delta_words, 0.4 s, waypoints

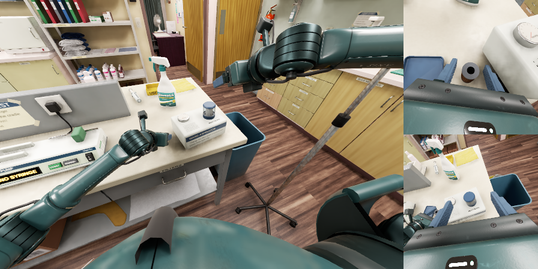R 89 165 421, -32 54 78, 93 1 38, 88. L -174 402 425, 7 61 79, 100 1 -9, 61. Base. Camera 437, 0 68 73, 100 0 0

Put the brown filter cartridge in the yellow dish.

R right 0 L down 1 away 2 tipaway 0 close 6 B500500500
